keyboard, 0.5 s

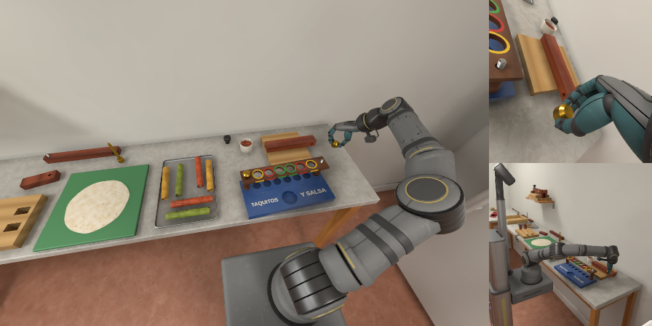R 352 517 537, 0 100 0, -71 0 71, 20, tips 13 22 104, 18 55 105, 4 54 105. Base. Head -10 50. Camera 629, 0 77 64, 100 0 0

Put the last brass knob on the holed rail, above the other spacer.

> a26 r16 s31 q20 l1 x15
